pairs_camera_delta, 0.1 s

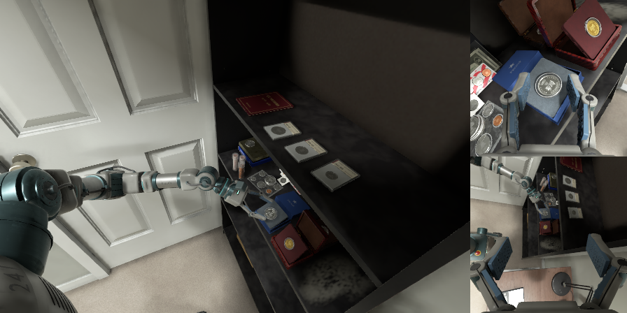R 36 32 44, 0 -6 100, 84 -54 -3, 96. L 100 175 724, 88 48 6, -42 82 -38, 50. Base. Camera 1437, 0 -74 -67

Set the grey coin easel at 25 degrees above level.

R: position x=+0 y=+0 z=+0 rotation rx=-0.1 ry=+0.0 rz=+0.0 | L: position x=-23 y=-13 z=-2 rotation rx=-0.1 ry=+0.0 rz=+0.0 | base forward=+0 left=+0 turn_left=+0.0
